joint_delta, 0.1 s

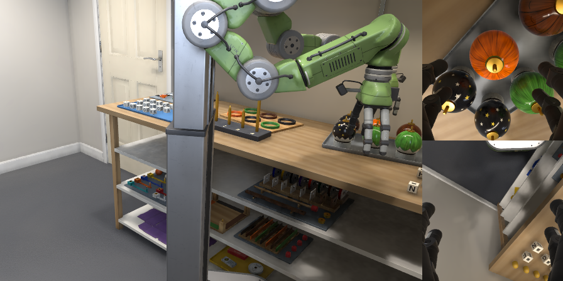R joints -6 -60 95 82 109 160 25, 351 -168 206, 0 0 -100, 0 100 0, 126, tips 18 -74 147, 18 74 147, -18 74 147, -18 -74 147. L joints 25 30 45 23 137 123 -135, 593 433 156, -1 -1 -100, 38 -93 0, 103, tips 18 60 147, 18 -59 146, -18 -59 146, -18 59 147. Torso joints 786. Base. Camera 50 -1043 478, -10 94 -33, 99 12 4

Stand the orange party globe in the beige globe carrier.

R500499501500500500500500 L501504489505507486510499t500500499i500500500m500500500r500500500 B500500500
